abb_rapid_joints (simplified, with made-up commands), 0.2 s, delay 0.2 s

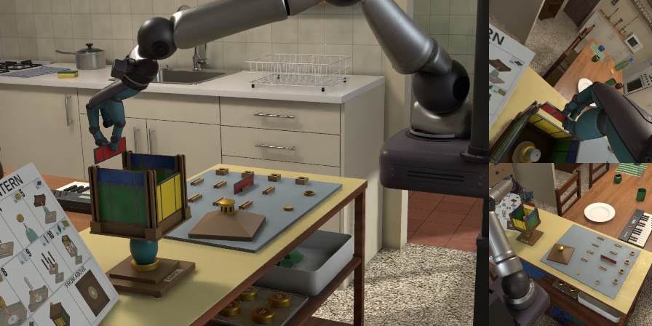R joints -61 50 -34 62 1 42 38, 600 426 1134, 3 -5 -100, 99 10 3, 0, tips 15 40 124, 24 54 125, 6 53 125, -10 43 56, -22 42 51. Torso joints 795. Base. Camera -282 1546 1460, 45 -86 -26, -89 -46 -3
MoveAbsJ [-61.4,50.4,-34.2,62.4,0.8,42.2,37.6], v10, fine, tool0;
g_MoveTo 0.0;
Set_thumb [15.2,39.6,124.1];
Set_index [23.8,53.5,125.5];
Set_middle [6.2,53.4,125.0];
Set_ring [-10.0,42.6,56.0];
Set_little [-21.7,41.8,51.2];
Set_torso [795.4];
Set_base [0.0,0.0,0.0];

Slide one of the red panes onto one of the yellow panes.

MoveAbsJ [-61.5,52.0,-34.0,63.8,0.9,39.4,38.6], v80, fine, tool0;
Set_thumb [17.0,55.7,117.4];
Set_index [21.4,44.3,121.8];
Set_middle [5.6,44.6,120.4];
Set_ring [-10.2,42.0,56.1];
Set_little [-21.3,41.8,51.3];
